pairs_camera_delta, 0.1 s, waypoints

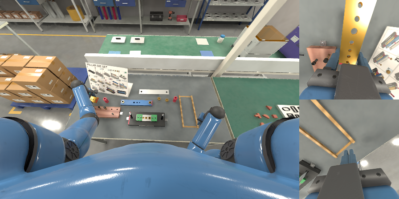R 382 184 760, 0 49 87, 82 50 -28, 5. L -514 -2 899, -4 44 90, 15 -89 44, 56. Base. Head 0 60. Camera 848, 0 -50 -87

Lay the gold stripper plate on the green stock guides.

R: position x=+0 y=-1 z=-1 rotation rx=+0.1 ry=-0.1 rz=-0.3 grip=+3 | L: position x=+55 y=-17 z=-46 rotation rx=+8.4 ry=+3.5 rz=+24.8 grip=-10 | base forward=+0 left=+0 turn_left=+0.0 | head pan=+0.5 tilt=+0.0
